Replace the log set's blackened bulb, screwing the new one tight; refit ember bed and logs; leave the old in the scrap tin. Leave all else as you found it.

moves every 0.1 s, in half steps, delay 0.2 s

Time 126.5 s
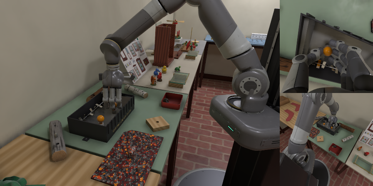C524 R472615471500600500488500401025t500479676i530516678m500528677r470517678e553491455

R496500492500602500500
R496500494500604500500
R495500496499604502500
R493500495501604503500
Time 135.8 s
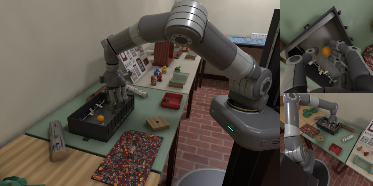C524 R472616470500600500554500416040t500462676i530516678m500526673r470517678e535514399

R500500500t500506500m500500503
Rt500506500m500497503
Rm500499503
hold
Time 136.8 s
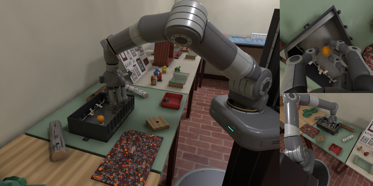C524 R472615469500600500554500416044t500465676i530516678m500532678r470517678e535514399

R507430481500474500500e526476486
R513442464500448500500e542458490
R518466451499430497500
R521488444499418497500
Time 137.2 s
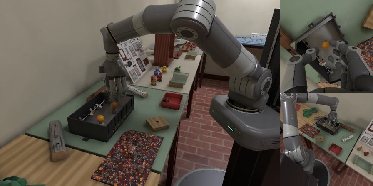C524 R473601468499600500561501421044t500465676i530516678m500532678r470517678e540508398

R520500439501412498500
R522500440500412500500
R522500440500414500500
R520500439501412498500e552452527
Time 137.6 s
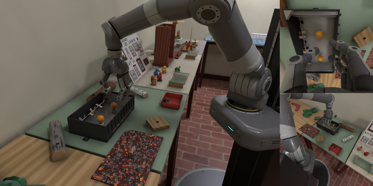C524 R477597456500600500596500470044t500465676i530516678m500532678r470517678e551497397

R520500439501412498500
R521498442498414499500
R520500439498414499500
R520500439500414500500
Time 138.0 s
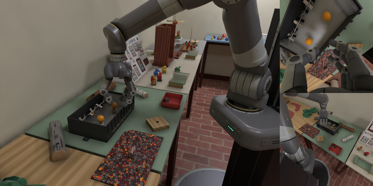C524 R482597442500600501593500537044t500465676i530516678m500532678r470517678e563487402

R522500440501414498500
R522500440501414498500
R519500441498412499500
R519500441498412499500
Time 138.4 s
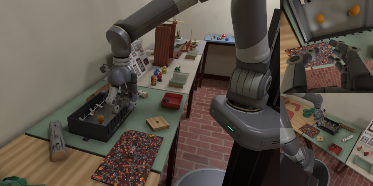C524 R487597429500600501549500587044t500465676i530516678m500532678r470517678e571481407

R521500442501414498500
R522500440501414498500
R520500439498414499500
R520502439498414499500
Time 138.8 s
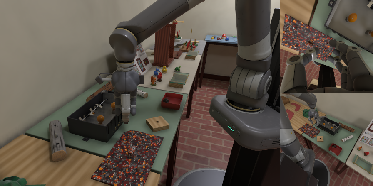C524 R491597416500600501483499599044t500465676i530516678m500532678r470517678e577478411

R522512440500412500500
R521524442500416500500
R516540455499434497500
R511552470499454497500
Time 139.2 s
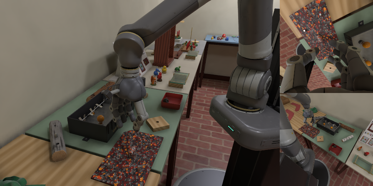C524 R496598402499600500425499566044t500465676i530516678m500532678r470517678e580477412

R505548485500476500500
R502530494499492502500
R501514498
R500504500
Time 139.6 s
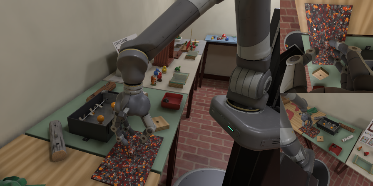C524 R499608395500600501406500534044t500465676i530516678m500532678r470517678e576479409

hold
hold
hold
R500506500t500502500i500515500m500499500r500514500
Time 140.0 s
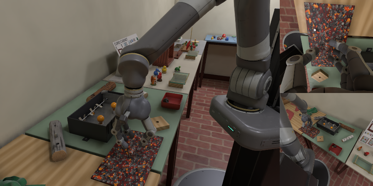C524 R499610394500600500406500533044t500465676i530516678m500532678r470517678e575479409

R500514500t500499500i500518500m500502500r500517500
R500528500i500515500
R500538500
R502538501
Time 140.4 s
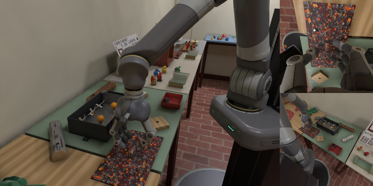C524 R499612394499600500406499533044t500465676i530530678m500533678r470529678e574480408

R502534501
R500526500
R498516499
R500508500
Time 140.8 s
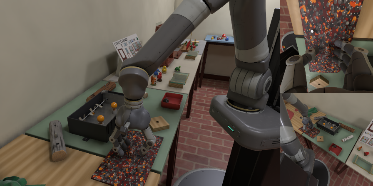C524 R499620394500600500406500534047t500464676i530534678m500534678r470534678e570482405

hold
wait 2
Rt500506502m500496502
Rt500510499m500492498
Rt500511499m500491498
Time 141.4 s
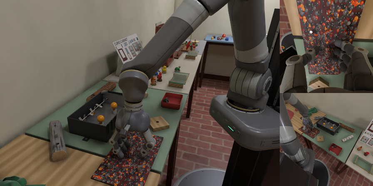C524 R499622394500600500406500534047t500464676i530534678m500534678r470534678e569483405

Rt500512498m500491498
Rt500511498m500493499
Rt500511498m500492498
Rt500510498
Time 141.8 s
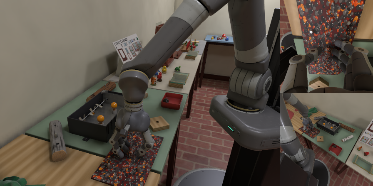C524 R499622394500600500406500534029t500474676i530534678m500527677r470534678e569483405

Rt500510498
hold
Rt500510498
Rt500510498
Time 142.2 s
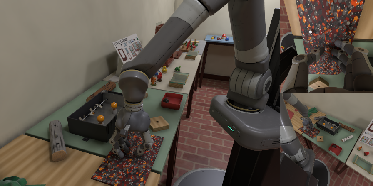C524 R499622394500600500406500534021t500481675i530534678m500525677r470534678e569483405

hold
R500498500m500491498
R500492500
R500482500
R500468500
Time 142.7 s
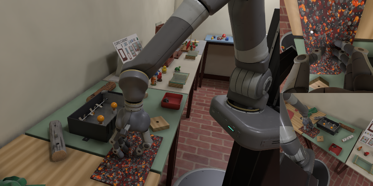C524 R499622394500600500406499534020t500484676i530534678m500528677r470534678e569483405

R500458500
R500460500
R500472500
R500486500
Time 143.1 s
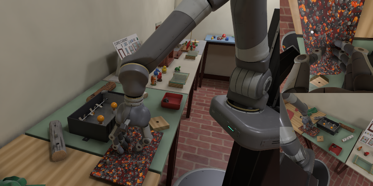C524 R499616394499600500406499534020t500485676i530534678m500529678r470534678e572481407

hold
hold
hold
hold
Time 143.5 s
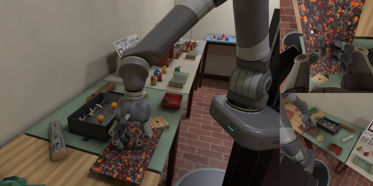C524 R499612394500600500406500533020t500485676i530534678m500529678r470534678e574480408

R500488500
R499474502
R498452506
R493436512
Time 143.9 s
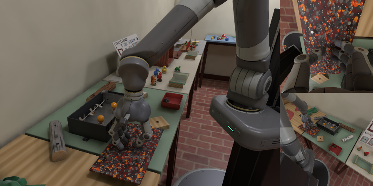C524 R499612394500600500406500534020t500485676i530534678m500529678r470534678e574480408

R483424528
R475422546
R463438565
R457460578e483506506
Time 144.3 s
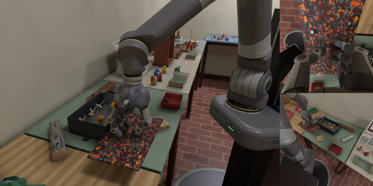C524 R497599398499600500406499533020t500485676i530534678m500529678r470534678e579477413

R452478585
R451490587
R450496590
R448500590
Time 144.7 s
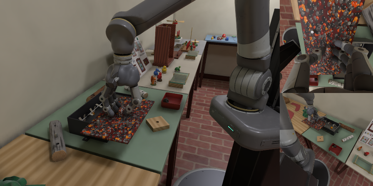C524 R488589414500600500406500533020t500485676i530534678m500529678r470534678e577477416

R451500588
R451498588
R451498588
R452502585
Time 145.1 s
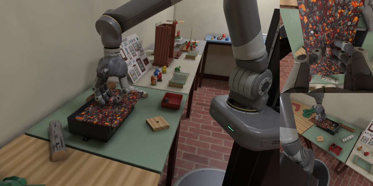C524 R477589434500600500406500533020t500485676i530534678m500529678r470534678e566481418

R463520565
R476536542
R489534519
R498522506
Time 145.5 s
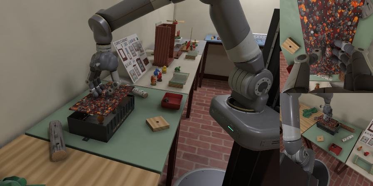C524 R466591452500600500406500533020t500485676i530534678m500529678r470534678e554487423

R502510501
hold
hold
hold
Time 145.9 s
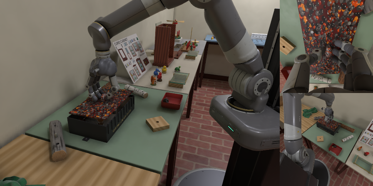C524 R465597454500600500406500533020t500485676i530534678m500529678r470534678e551490424

hold
hold
R503500499501500504500
R504502499501500509500
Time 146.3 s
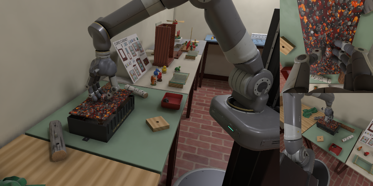C524 R465597454499600500406499533020t500485676i530534678m500529678r470534678e551490423

R504502499502500507500
R500504500
R498510499
R500514500
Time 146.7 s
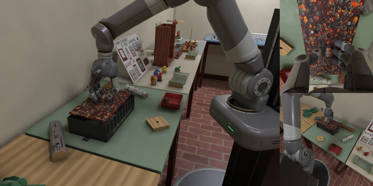C524 R466598454495600501406495534020t500485676i530534678m500529678r470534678e553488423

R502514501
R500516500
R500514500
R502512501
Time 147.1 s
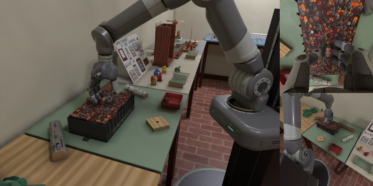C524 R465601454495600501406495533020t500485676i530534678m500529678r470534678e552489423

hold
R500500500
hold
hold
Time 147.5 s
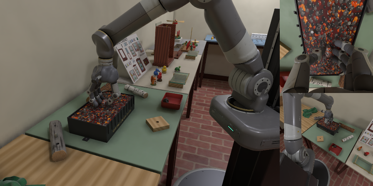C524 R465604454495600501406495533020t500485676i530534678m500529678r470534678e551490423

hold
Rt500504499m500495499
Rt500499500m500499500
Rt500498500i500502500m500501500r500502500
R500496500t500497500i500503500m500503500r500503500
R500494500t500496500i500505500m500504500r500505500
R503494499t500488500i500508500m500508500r500508500
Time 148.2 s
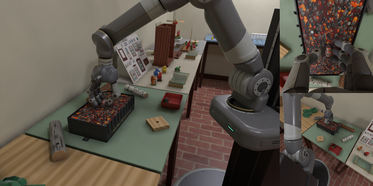C524 R465604454495600501406495533024t500483676i530535678m500530678r470535678e551490423

R503488499t500476500i500515500m500515500r500515500
R500476500t500475500i500514500m500515500r500515500
R497456497500498500500i500508500m500508500r500508500
R492444486500494500500t500490499i500501499m500501499r500501499
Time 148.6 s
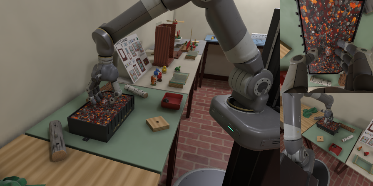C524 R465602454495600501406495533049t500468677i530546679m500541679r470546678e552489423

R475452459501484498500i500496500m500497500r500496500
R457472431499474497500i500494500r500494500
R448490415499468497500i500494500r500494500
R448498415501466498500
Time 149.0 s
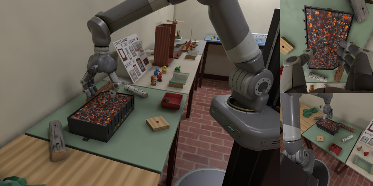C524 R461591448495600501403495525066t500455676i530548678m500544678r470549678e554487423

R447500412501466498500
R445500412501466498500e460540470
R447500412501466498500
R447502412501466498500
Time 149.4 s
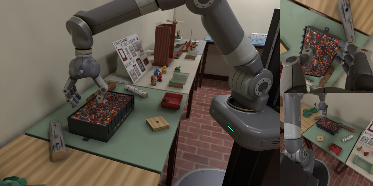C524 R450591429498600500400498499066t500454676i530544678m500543678r470544678e547494418

R446506414500466500500
R448514415498468499500
R455536424498472499500
R461558439500476500500
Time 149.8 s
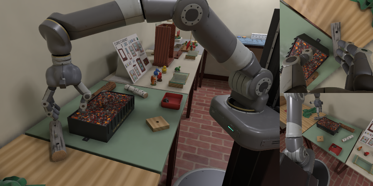C524 R438591409499600500404499473066t500454676i530544678m500543678r470544678e537505412

R475566459500484500500
R486562480500492500500
R494546493499496502500
R498530499
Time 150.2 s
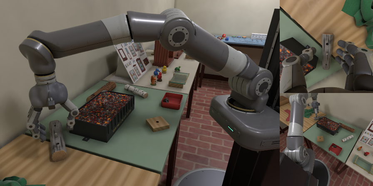C524 R431604397501600501409501458066t500454676i530544678m500543678r470544678e528519408

R502512501
hold
hold
R500500500
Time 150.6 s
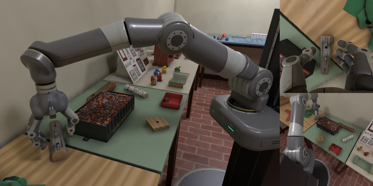C524 R430609397500600500410500457066t500454676i530544678m500543678r470544678e527521407

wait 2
R500506500
R501514498
R501526498
R501536498500502500500
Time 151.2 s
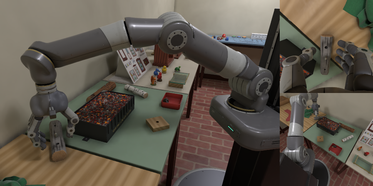C524 R430610397500600500410500457066t500454676i530544678m500543678r470544678e527521407

R501540498
R500536500
R500524500
R500516500
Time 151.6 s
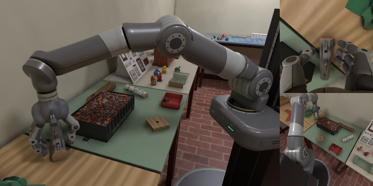C524 R430617396500600500409500458066t500454676i530544678m500543678r470544678e526524407

R500510500
hold
hold
hold
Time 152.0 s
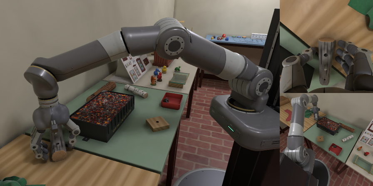C524 R430621396500600500409500458066t500454676i530544678m500543678r470544678e525525407

Rt500505500i500495500m500495500r500495500
hold
Rt500505500i500495500m500494500r500495500
Rt500505500i500495500m500494500r500495500
Rt500505500i500495500m500494500r500495500
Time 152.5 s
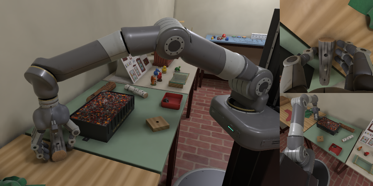C524 R430621396500600500409500458059t500458676i530540678m500540679r470540678e525525407

Rt500505500i500495500m500494500r500495500
Rt500505500i500495500m500494500r500495500
Rt500505500i500495500m500494500r500495500
Rt500501500i500495500m500499499r500495500
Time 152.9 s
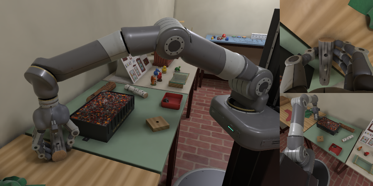C524 R430621396500600500409500458047t500463676i530534678m500533679r470535678e525525407

Ri500499500r500499500
Rt500510498i500496499m500494498r500496499
Rt500520494i500492497m500488497r500492497
Rt500527491i500487496m500485496r500487496
hold
R500492500m500485497
R500484500i500487497
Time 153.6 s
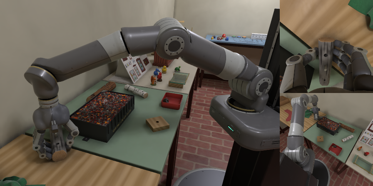C524 R430622396500600500409500458042t500466675i530531678m500531678r470531678e525525407

R500466500r500487497
R500446500
R500424500
R500408500
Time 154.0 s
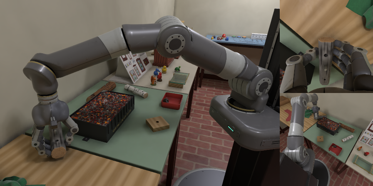C524 R430616396500600500409500458042t500466675i530531678m500531678r470531678e525524407

R506402507500502500500
R513402516500508500500
R530420530501516498500
R547450547501526498500
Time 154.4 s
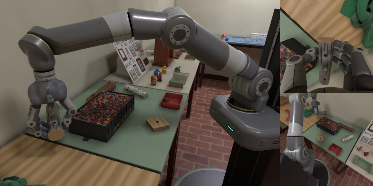C524 R431596397499600500409499459042t500466675i530531678m500531678r470531678e529518408

R557474559502532501500e554430505
R562488563502534501500
R562498563501536498500
R560500564501534498500
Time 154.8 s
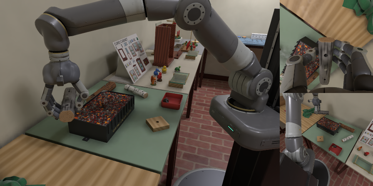C524 R442587408499600500402499479042t500466675i530531678m500531678r470531678e538504411

R560498564501534498500
R561498561500534500500
R560500562503534499500
R560500562503534499500
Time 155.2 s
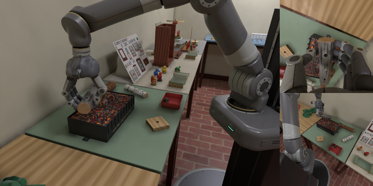C524 R455587422500600499400500506042t500466675i530531678m500531678r470531678e549493414

R553512553501530498500
R539530540501522498500
R521538523503512499500
R509530510503506499500
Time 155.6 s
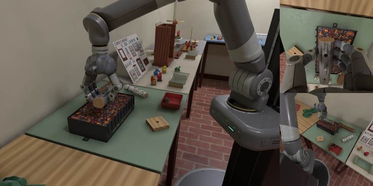C524 R468589435500600499405500530042t500466675i530531678m500531678r470531678e558486418

R503516503
hold
R500502500
hold
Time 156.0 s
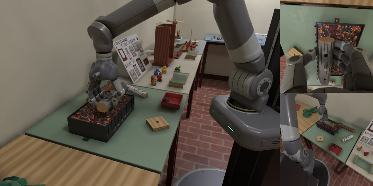C524 R469595437500600500406500534042t500466675i530531678m500531678r470531678e558486418

hold
hold
R501502498
R499504497
R498506499
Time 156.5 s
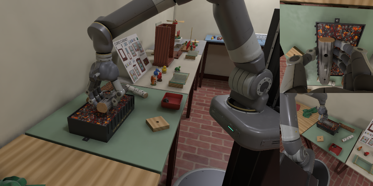C524 R469595437500600500406500534042t500466675i530531678m500531678r470531678e558486418

R500508500
R500512500
R500516500
R500518500
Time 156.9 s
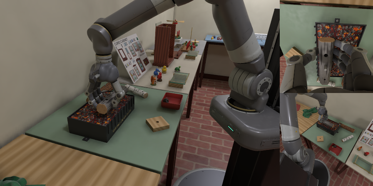C524 R469597436500600500406500534042t500466675i530531678m500531678r470531678e557486417

R500516500
R500514500
R500512500
hold
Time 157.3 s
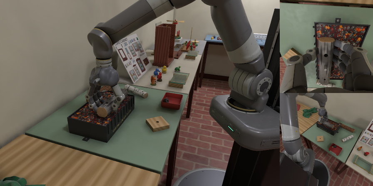C524 R469601436500600500406500534042t500466675i530531678m500531678r470531678e555487417

R500502500
hold
hold
hold
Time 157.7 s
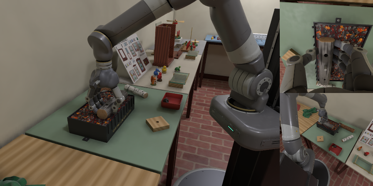C524 R469602436500600500406500534042t500466675i530531678m500531678r470531678e555488417

Rt500513497i500493498m500492498r500493498
R502496501t500499500i500499500m500499500r500499500
Rt500498500i500502500m500501500r500502500
R500496500t500498500i500503500m500503500r500503500
R500496500t500498500i500504500m500504500r500504500
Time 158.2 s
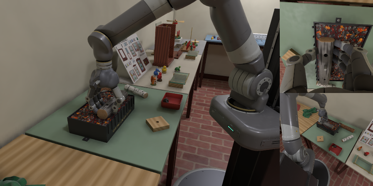C524 R469602436500600500406500534044t500464676i530531678m500531678r470532678e555488417

R500494500t500493500i500508500m500510500r500508500
R500486500t500486500i500514500m500515500r500514500
R500476500t500489500m500512500
R499454504
